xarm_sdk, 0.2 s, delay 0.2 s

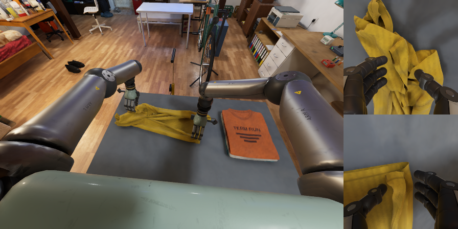R 468 -121 50, -42 7 -91, -89 15 42, 50, tips 0 -35 145, 23 32 147, 0 33 147, -23 33 147. L 625 320 82, -25 5 -97, 95 -17 -26, 50, tips 0 34 145, 23 -33 147, 0 -33 146, -23 -33 147. Base. Head 5 55. Camera 129 7 735, 57 5 -82, 9 -100 0
right.set_servo_cartesian([468.1, -120.9, 50.0, 155.0, 0.0, -99.8])
right.set_gripper_position(336)
right.move_thumb(0.0, -34.6, 145.0)
right.move_index(23.0, 32.5, 146.9)
right.move_middle(0.0, 32.9, 146.7)
right.move_ring(-23.0, 33.1, 146.6)
left.set_servo_cartesian([624.6, 320.3, 81.7, -165.0, -0.1, 79.6])
left.set_gripper_position(338)
left.move_thumb(0.0, 34.5, 145.1)
left.move_index(23.0, -32.5, 146.7)
left.move_middle(0.0, -33.3, 146.2)
left.move_ring(-23.0, -32.8, 146.9)
base.move(0.0, 0.0, 0.0)
head.move(5.0, 54.9)

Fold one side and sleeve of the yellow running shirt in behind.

right.set_servo_cartesian([467.4, -126.4, 88.3, 165.2, 0.2, -99.8])
right.set_gripper_position(339)
right.move_thumb(0.0, -35.0, 145.0)
right.move_index(23.0, 32.6, 146.9)
right.move_middle(0.0, 33.1, 146.6)
right.move_ring(-23.0, 32.4, 146.7)
left.set_servo_cartesian([610.1, 336.0, 121.4, -170.3, 0.0, 79.6])
left.set_gripper_position(343)
left.move_thumb(0.0, 35.2, 144.9)
left.move_index(23.0, -33.1, 146.5)
left.move_middle(0.0, -34.0, 146.3)
left.move_ring(-23.0, -33.2, 146.9)
